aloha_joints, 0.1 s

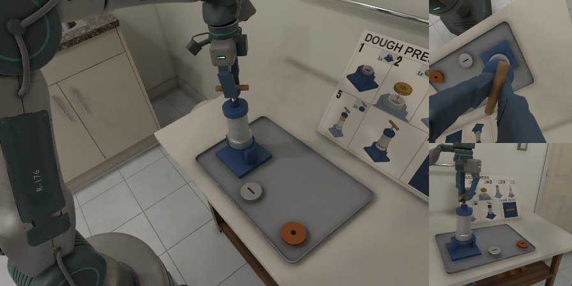R joints -40 16 94 0 71 61, 424 335 240, -1 -1 -100, 35 94 -1, 11. Torso joints 35. Camera 354 -275 676, -1 72 -70, 97 -16 -18
[-0.706, 0.284, 1.633, 0.000, 1.235, 1.061, 0.12, 0.035]

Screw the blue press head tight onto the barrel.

[-0.702, 0.285, 1.633, -0.002, 1.229, 1.477, 0.00, 0.035]
